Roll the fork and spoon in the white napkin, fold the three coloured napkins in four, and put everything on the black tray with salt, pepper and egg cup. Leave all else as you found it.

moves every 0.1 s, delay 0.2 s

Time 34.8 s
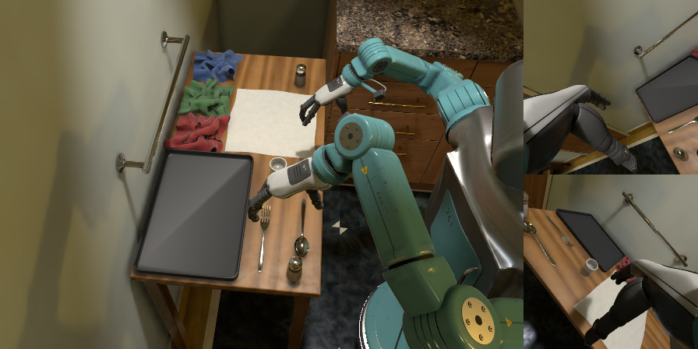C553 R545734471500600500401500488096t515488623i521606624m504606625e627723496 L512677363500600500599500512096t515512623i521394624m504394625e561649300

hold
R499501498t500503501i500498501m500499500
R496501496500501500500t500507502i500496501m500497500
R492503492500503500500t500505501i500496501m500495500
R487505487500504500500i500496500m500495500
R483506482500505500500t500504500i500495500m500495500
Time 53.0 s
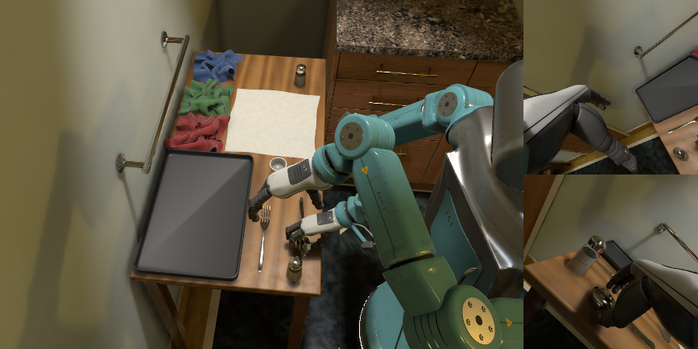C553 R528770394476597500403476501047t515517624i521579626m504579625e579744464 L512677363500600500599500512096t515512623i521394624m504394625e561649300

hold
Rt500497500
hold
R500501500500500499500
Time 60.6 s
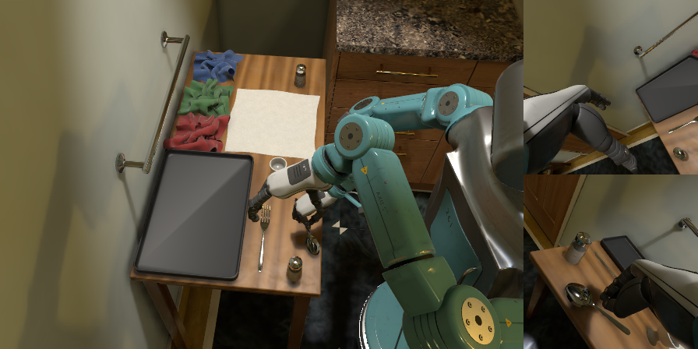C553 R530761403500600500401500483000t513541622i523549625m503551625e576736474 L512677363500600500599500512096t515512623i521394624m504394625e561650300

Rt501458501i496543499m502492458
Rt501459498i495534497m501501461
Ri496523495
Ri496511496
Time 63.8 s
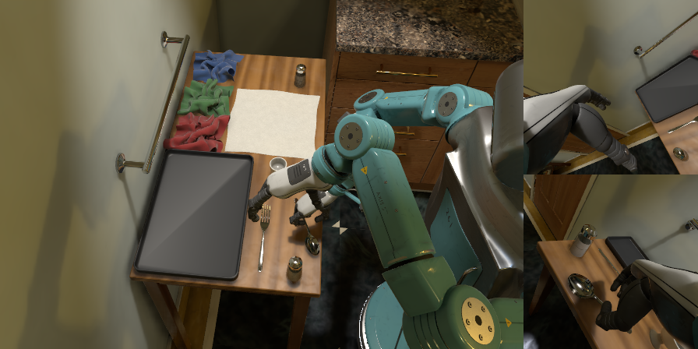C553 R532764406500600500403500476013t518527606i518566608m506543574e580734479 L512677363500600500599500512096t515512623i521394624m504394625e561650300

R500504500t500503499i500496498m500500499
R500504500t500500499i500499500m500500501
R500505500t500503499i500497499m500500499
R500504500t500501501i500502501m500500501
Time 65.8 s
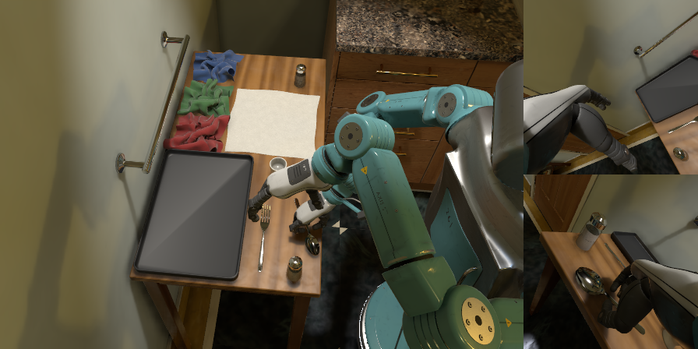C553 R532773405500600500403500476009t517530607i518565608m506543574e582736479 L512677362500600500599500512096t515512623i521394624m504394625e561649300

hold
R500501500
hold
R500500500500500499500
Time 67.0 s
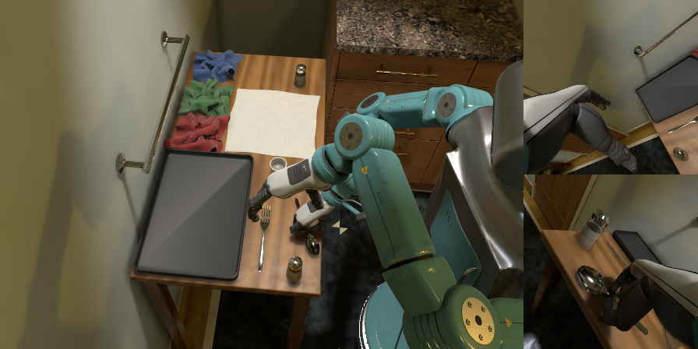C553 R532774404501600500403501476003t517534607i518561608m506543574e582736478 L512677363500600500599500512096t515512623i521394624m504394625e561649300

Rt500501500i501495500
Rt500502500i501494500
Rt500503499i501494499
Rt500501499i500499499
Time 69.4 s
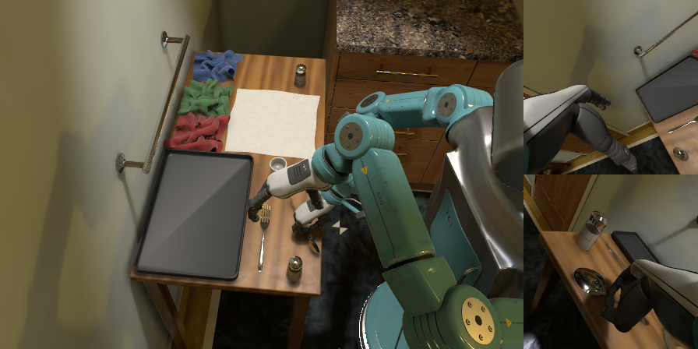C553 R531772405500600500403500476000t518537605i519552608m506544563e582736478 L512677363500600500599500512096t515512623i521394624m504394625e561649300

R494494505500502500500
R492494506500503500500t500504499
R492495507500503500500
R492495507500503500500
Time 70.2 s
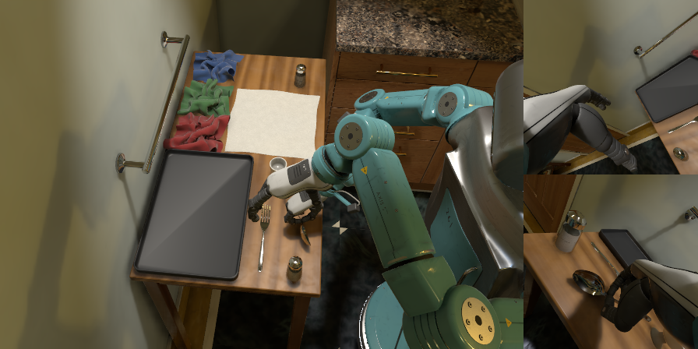C553 R525768409500600500401500483000t517538606i520551608m506545563e580734479 L512677363500600500599500512096t515512623i521394624m504394625e561649300

R497498502
R499499501
hold
hold
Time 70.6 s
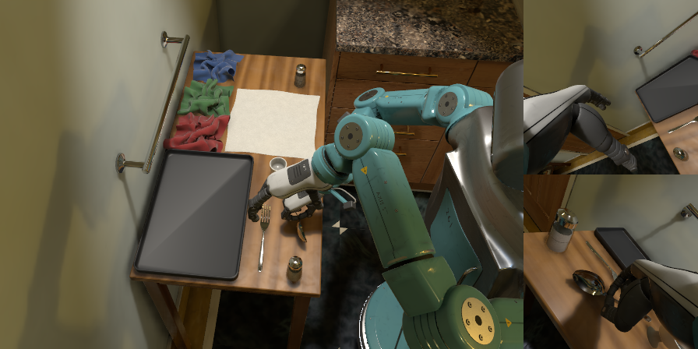C553 R524767411500600500401500485000t517538606i520551608m506545563e580733480 L512677363500600500599500512096t515512623i521394624m504394625e561649300

hold
Li499500500m500507500
Li497500500m500533494
Li495500500m501556473
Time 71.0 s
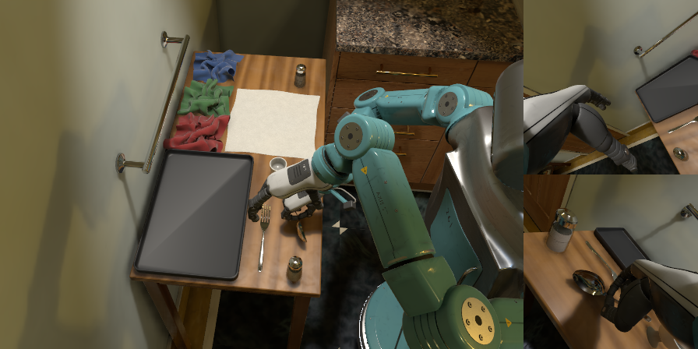C553 R524767411500600500401500485000t517538606i520551608m506545563e580733480 L512677363500600500599500512096t515512623i521394624m504394625e561649300

Li495500500m502551457
Lm502529460
hold
Lm500503491
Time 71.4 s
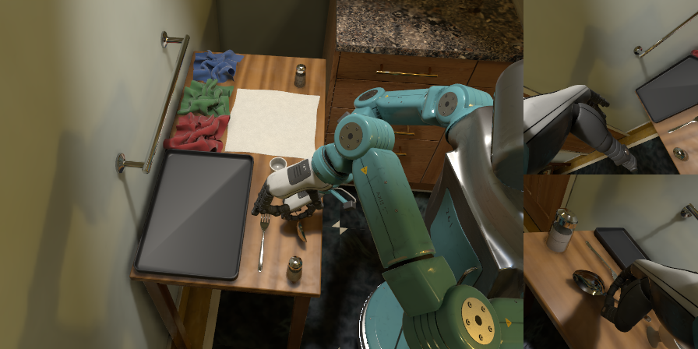C553 R524767411500600500401500485000t517538606i520551608m506545563e580733480 L512677363500600500599500512072t515512623i516395624m506455586e561649300

Lm500500494
hold
hold
hold
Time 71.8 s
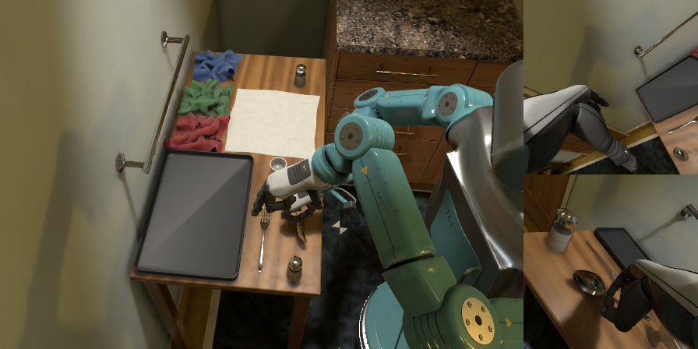C553 R524767411500600500401500485000t517538606i520551608m506545563e580733480 L512677363500600500599500512072t515512623i515395624m506457576e561649300

hold
hold
hold
R500498502500502500500 L500502501i500504501
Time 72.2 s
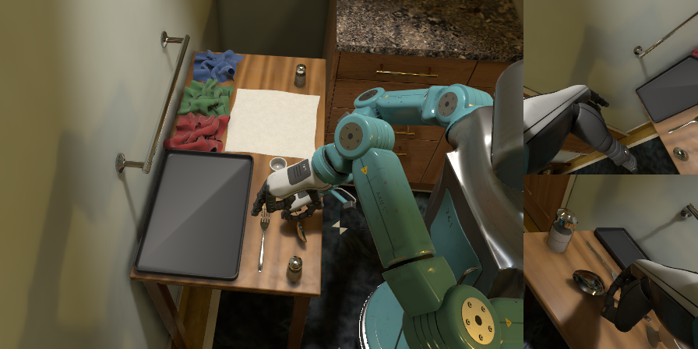C553 R524767411500600500401500485000t517538606i520551608m506545563e580733480 L512677363500600500599500512072t515512623i515395624m506456574e561649300

R500495503500503500500 L499506502500501500500t500494502i500511503
R500490506500504500500 L499511504t500498501i500507502
R500486509500506500500 L498515505500502500500t500494501i500507500
R501482511500508500500 L497519507500502500500t500490500
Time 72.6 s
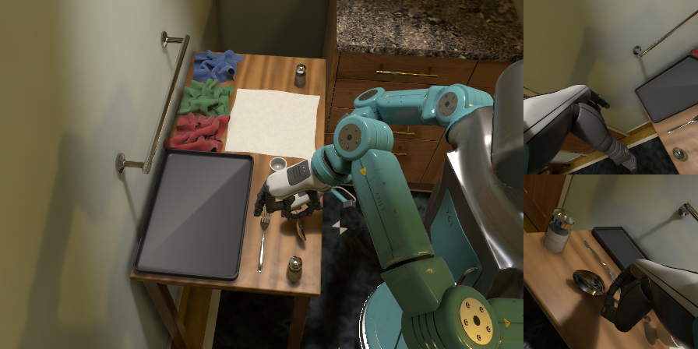C553 R524766412500600500401500488000t517538606i520551608m506545563e580733480 L511678363500600500599500511066t515510624i515401626m506456574e561650300

R502480513500509500500 L497523508500502500500t500488500i500505499
R501480515500509500500t502504499e497490507 L497524510500503500500i500505498
R501483517500508500500e499489509 L497524510500503500500t500495497i500506495
R501487521500507500500e504488513 L497525511500503500500t500495494i500506492
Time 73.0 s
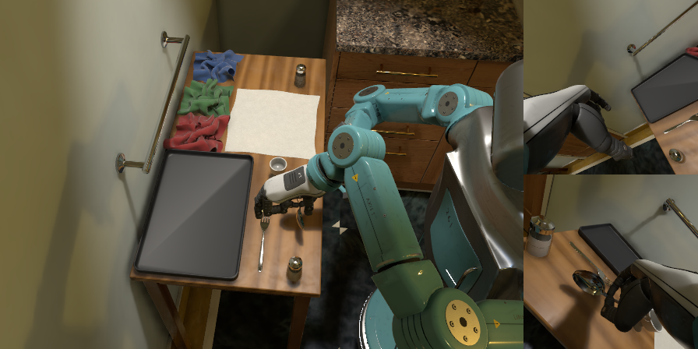C553 R524758417500600500400500499000t517538606i520551608m506545563e579731481 L510687366500600500600500508051t516498625i515408625m506456574e559654300

R502491526500506500500 L497526511500502500500t500493489i500505492
R502494530500505500500 L497526513500502500500t500493488i500504492
R503497533500504500500 L497526514500502500500i500504492
R502498534500504500500 L497528514500502500500t500494492i500504492
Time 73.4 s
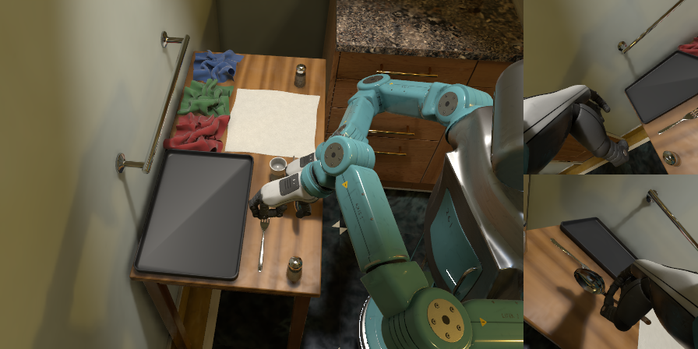C553 R525753426499600499400499509000t518538606i520551608m506545563e581726487 L509697371500600500600500504039t516491617i515416616m506456574e557659302

R502498534501504500500 L497528514501502500500t500494495i500505495e496511508
R502498534501504500500 L496527514501502500500i501505498
R502498534500503500500 L497527514500503500500t500499500i500502500
R502499535499503500500 L497527514t501493498i501508498m500500498
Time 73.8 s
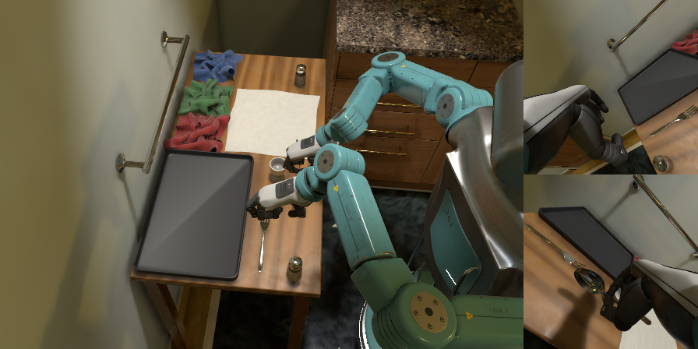C553 R526752442499600500401499515000t518538606i520551608m506545563e591711500 L507710378500600500600500501028t516483607i516423608m506456574e554666307

R502499534500503500500 L497527514500502501500t501495500i501504500m501500500
R500499533500503500500 L496527513500502501500t500498499i500502499
R499500533499502500500e504427500 L496528513501503501500t500495499i500504499m500500498
R498501534498501500500e505440495 L496528513t500499500i500502501m500500501e497523510
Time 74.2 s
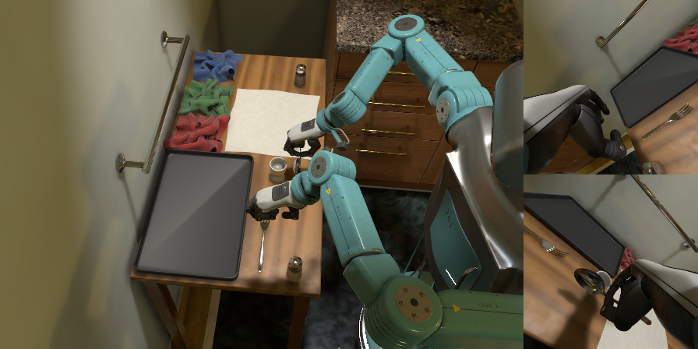C553 R527752455499600500402499519000t518538606i520551608m506545563e597693506 L506720383500600500600500498021t516478606i517428607m506456573e553671311

R497502535497501500500 L497528514500502502500i500503501e498526511
R496502535 L496529514500502502500i500500501
R496502535498500501500 L496528514500502502500t501497499i501504498m500500499
R497503534498500501500 L496528513500502502500t501496500i500503500m499500500e501525512
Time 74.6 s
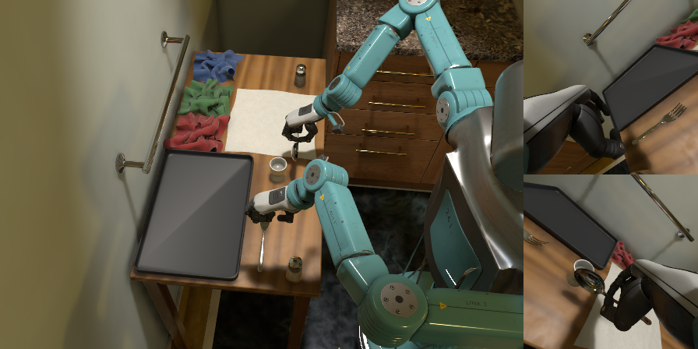C553 R526753469499600497402500521000t518538606i520551608m506545563e599668505 L505732388498600500600501495018t516476606i517431608m506456574e552680316

R496503534497500501500 L496528513500502502500t500497499i500503499m500500499e502531512
R496504533 L496529512t500500501i500500501m500500501e504528511
R497505532498500500500 L497528512501502501500t500500501i500501500e504524513
R498507527 L498526510501502502500t500497499i500504499m500500499e504521511
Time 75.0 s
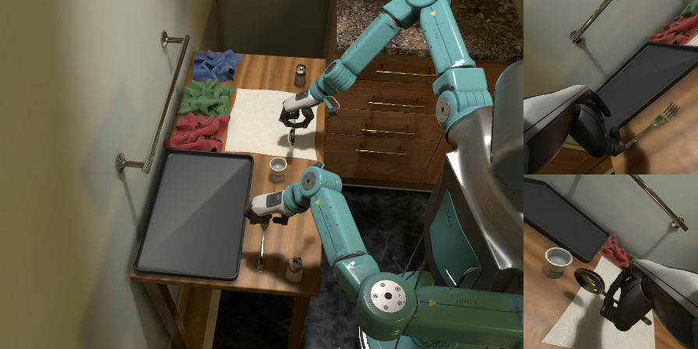C553 R524754483498600493402500521000t518538606i520551608m506545563e601660503 L503744394496600500600503492013t517473606i517434607m506456574e552690321

R498510522499500501500 L498524508t500499500i500502501m500501500e505521509
R498514516 L498523505t500498499i500501500m500501500e506522507
R499517512 L499522504500500501500t501494499i501504499m500500498
R499517510 L500521502t501500500i500501500m500499500
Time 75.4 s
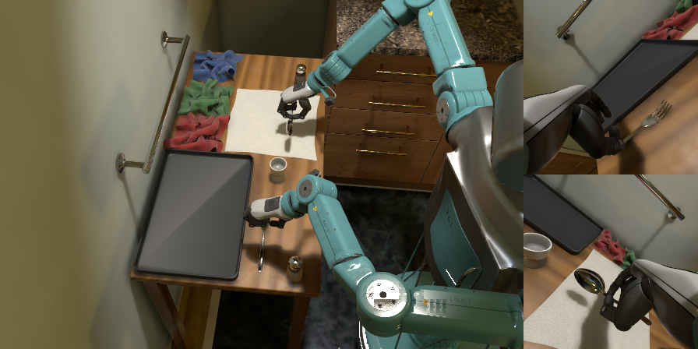C553 R523757493498600491402499521000t518538606i520551608m506545563e600660502 L502755398495600501599505490011t517472606i518436607m506457574e554699326

R499517509 L500520501500500501500t501500501i500499501
R500516508 L500518501t500502501m500500502e505514503
R500514507 L499515501500500501500e506516503
R499509505 L500511501e505512502
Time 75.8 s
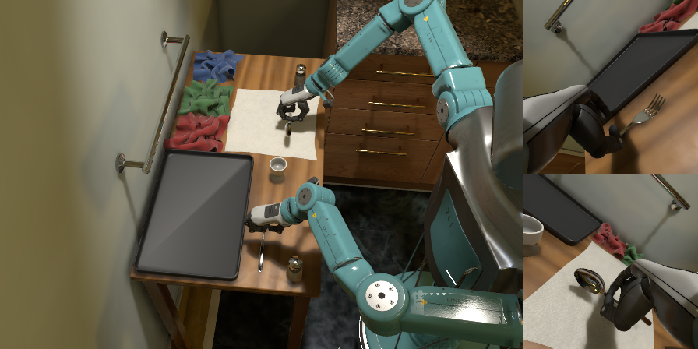C553 R523765498498600491402499521000t518538606i520551608m506545563e600666504 L502763399494600501599506490009t518470606i518436608m506456573e556706328

R499506503 L500507501
L500503500
hold
hold
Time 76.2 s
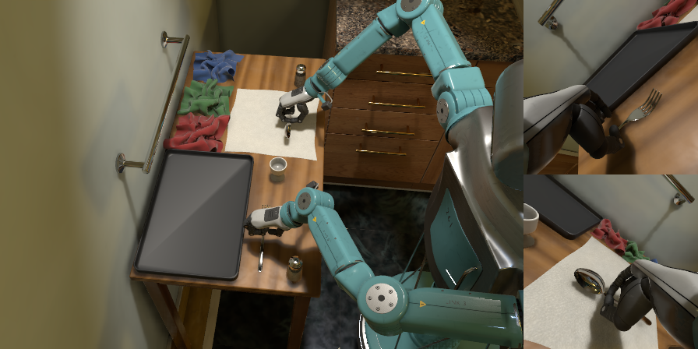C553 R523768500497600491402499521000t518538606i520551608m506545563e599670505 L501767399493600501599507490010t518471606i518435608m506457574e558711329

R500500500 L500502500
R500501500 L500503500
R500503500 L500504500
R500504500500500499500 L499506500
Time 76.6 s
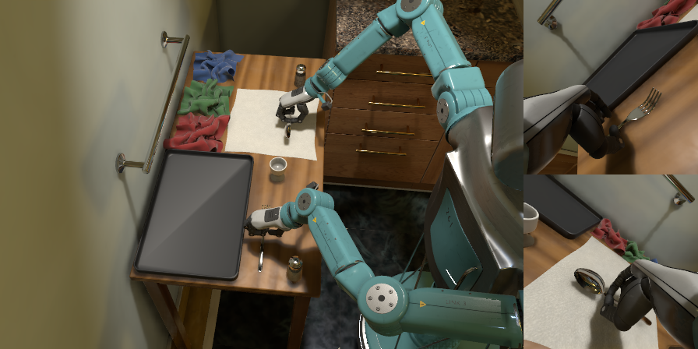C553 R523768500497600491402499521000t518538606i520551608m506545563e599671505 L501768399493600501599507490010t518471606i518435608m506457574e558711329

R500504500 L499507500
R499504500 L499507500
R499505500500499500500 L500507500
R500505500 L500508501
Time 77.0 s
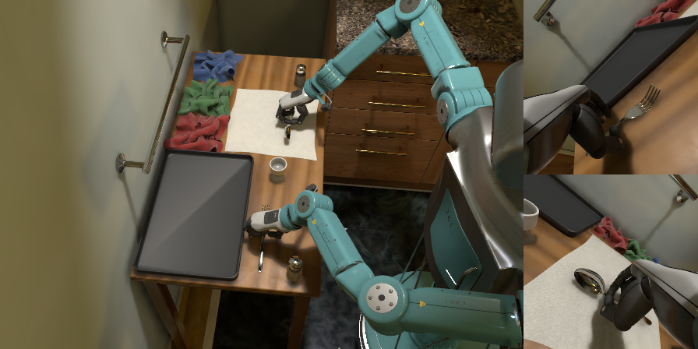C553 R523770500498600491402500521000t518538606i520551608m506545563e599671505 L501770399493600500599507490010t518471606i518435608m506457574e559712330

R500504500 L499508501
R499504500 L499507500
R499503500 L500504500
R500502500 L500503500
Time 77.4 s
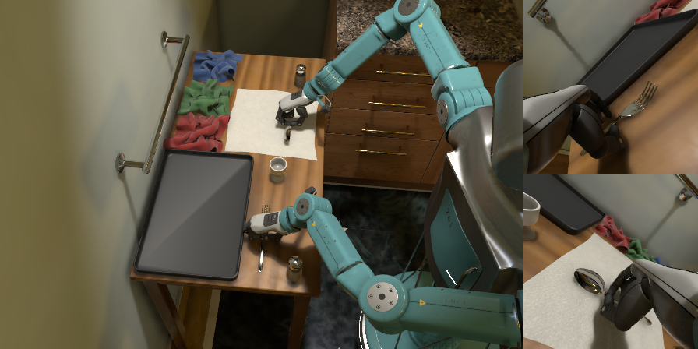C553 R523772500498600491402500520000t518538606i520551608m506545563e598673506 L501774399493600500599507490010t518471606i518435608m506457574e560713331

hold
hold
hold
Rt500502499i500498499 Lt500495500i500505500
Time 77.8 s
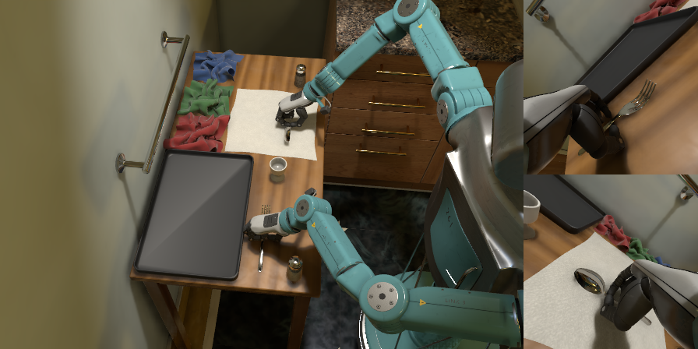C553 R523773500498600491402500520000t518538606i520551608m506545563e598675506 L501775399493600501599507490010t518471606i518435608m506457574e560714331

Rt500499500i500499500
Ri500501500 Li501505500
Rt500498500i500502500 Li501505500
Rt500498500i500503500 Lt500499500i501505500
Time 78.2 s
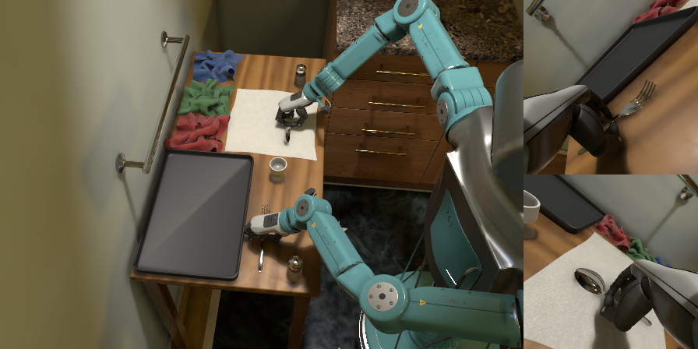C553 R523773500498600491402500520000t518537606i519552608m506545563e598675506 L501775399493600501599507490004t518467606i518439608m506457574e560714331

Rt500497500i500503499 Lt500499500i500505500
Rt500492501i499510499m500499504 Lt500498500i500505500
Rt499489500i498513500m500498507 Lt500497500i501505500
Rt499492500m500498507 Lt500501500i500501500
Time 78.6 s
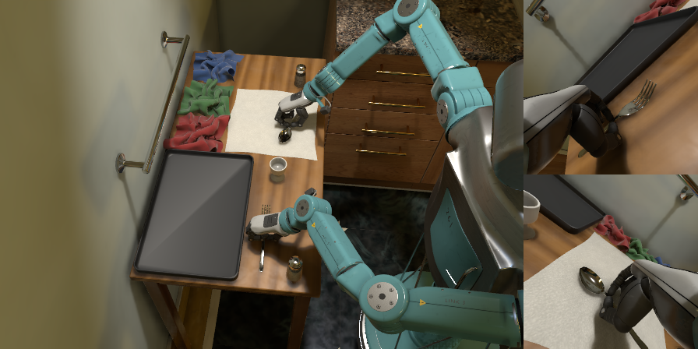C553 R523773500498600491402500520001t518535606i519555608m506545563e598674506 L501775399493600501599507490000t518465606i519445608m506457574e560714331

Rt499497499m500499507 Lt500499499i500502498m500500499
Rm500500505 Lt500497497i500504496m500500497
Li501504497
Lt500496499m500500497
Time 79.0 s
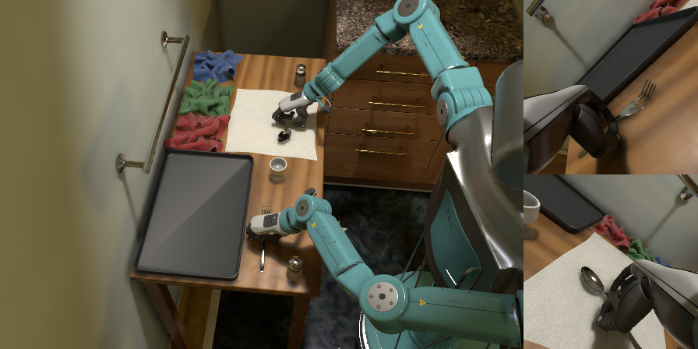C553 R523773500498600491402500520014t517526606i517567608m506543572e598674506 L501775399493600501599507490000t518465606i519447608m506457574e560714331

Lm500500497
Li501504498m500500497
Lm500500497
hold
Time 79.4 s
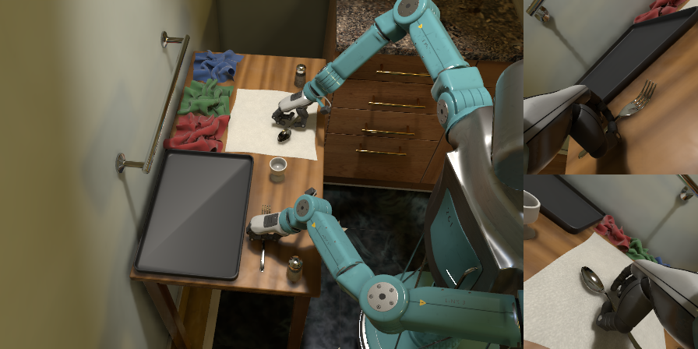C553 R523773500498600491402500520014t517526606i517568608m506543574e598674506 L501775399493600501599507490000t518464606i519447608m507457570e560714331

Lm500500497
hold
Lm500500497
hold
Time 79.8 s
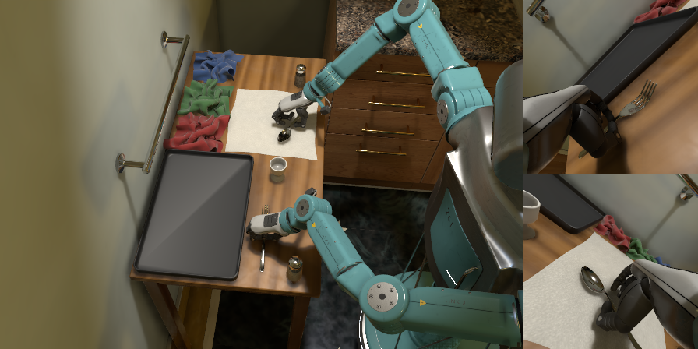C553 R523773500498600491402500520014t517526606i517568608m506543574e598674506 L501774399493600501599507490000t518464606i520447608m507456566e560714331

hold
R499499500 Lt501497499m500499498
R499498500 L500499500
R500496501 L500498500
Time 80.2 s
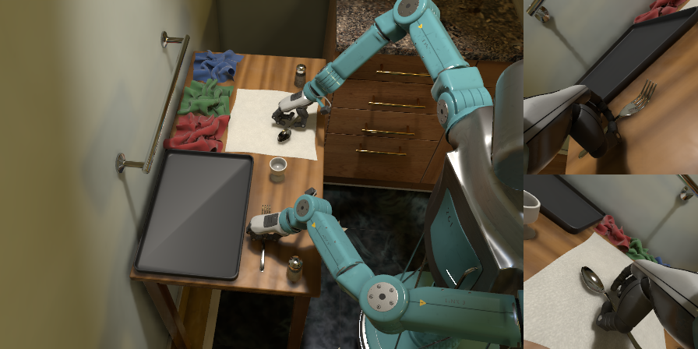C553 R523773500498600491402500520014t517526606i517568608m506543574e598674506 L501774399493600501599507490000t518464606i520447608m507456564e560714331

R501494500 L499496500
R500491500 L499494500
R500490500 L500493500
R500489501 L500492500
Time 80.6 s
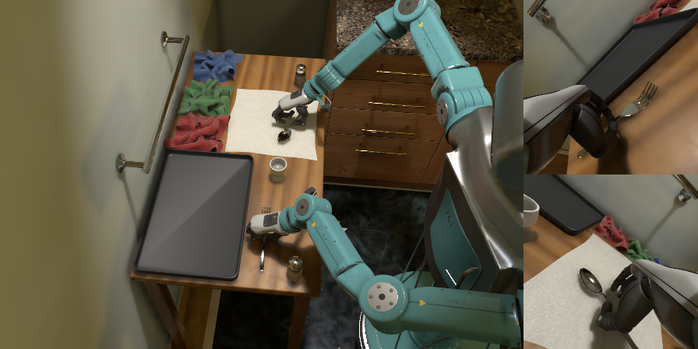C553 R523771500498600491402500520014t517526606i517568608m506543574e598673505 L501773399493600500599507490000t518464606i520447608m507455563e560714331

R501488502 L500491501
R501485506501500500500 L501490501500500501500
R501483508502500499500 L501488502
R502481510502500499500 L501486502t500496498
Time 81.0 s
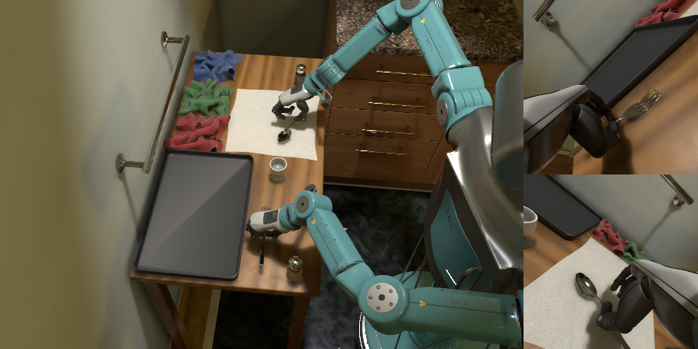C553 R523766500498600492402500520014t517526606i517568608m506543574e598668504 L501770399493600501599507490000t518464606i520448608m507455563e559712330

R502480511502500499500 L500485502
R502479512502500500500 L501485502
R501479512502500500500 L501485502e496490500
R502479512502500499500 L501484502
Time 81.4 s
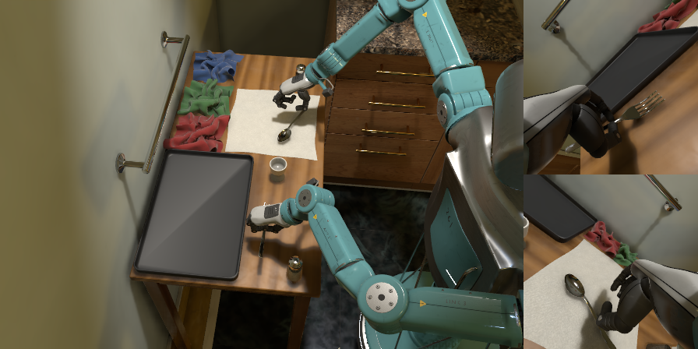C553 R523758505499600495402500520014t517526606i517568608m506543574e597658501 L501764400492600501599508490000t518464606i520448607m507455563e558710330

R502480511502500499500 L500484503
R502481510502500500500 L500486502
R502484510502500500500 L501489502
R501489507 L501492501
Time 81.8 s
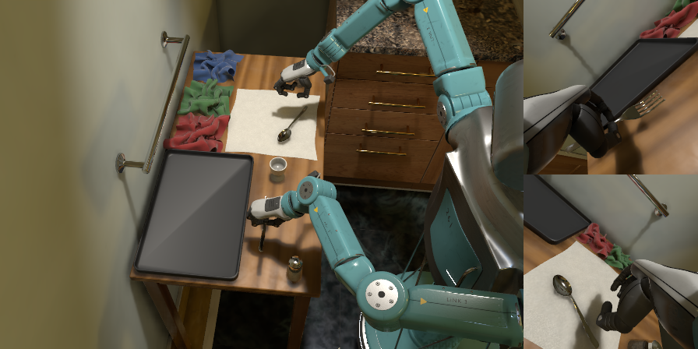C553 R524749510500600498402500520014t517526606i517568608m506543574e594648496 L501758401492600501599508490000t518464606i520448607m507455563e557707330

R500493504501500499500 L500495501
R500497502
hold
Lt501495497i500503499
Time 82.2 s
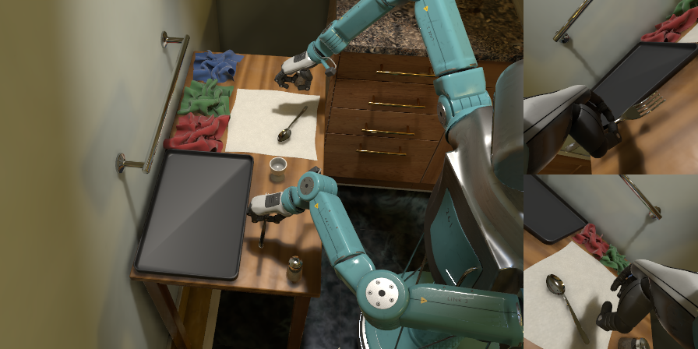C553 R524745512500600500402500520014t517526606i517568608m506543574e592643492 L502755402492600501599508490000t518464606i520448607m507455563e556705330

hold
hold
R502505499500502500500
R503510499500504500500
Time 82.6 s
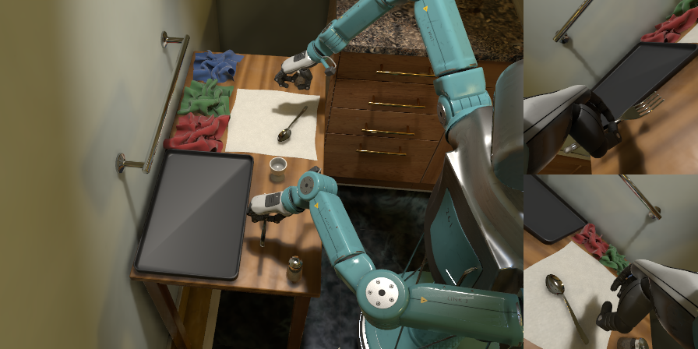C553 R524745513500600500402501520014t517526606i517568608m506543574e592643491 L501755402492600501599508490000t518464606i519448608m507455563e556705330

R505517499500506500500
R507523497501507500500
R508527496501508500500
R507527496500509501500
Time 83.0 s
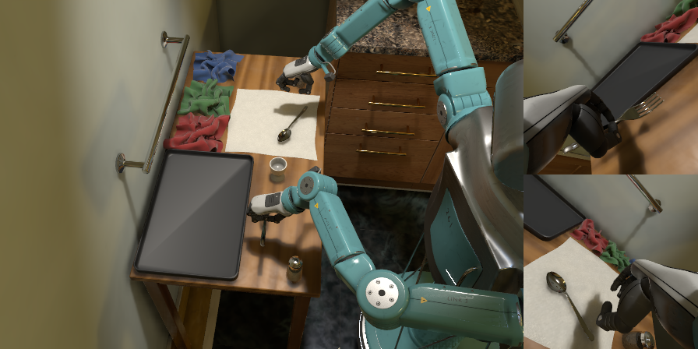C553 R526750512501600500404501526014t517526606i517568608m506543574e595647495 L501755402492600501599508490000t518464606i519448608m507455563e556705330

R506527496500509501500
R506526496500508500500
R505523496500506500500
R503519497500505500500
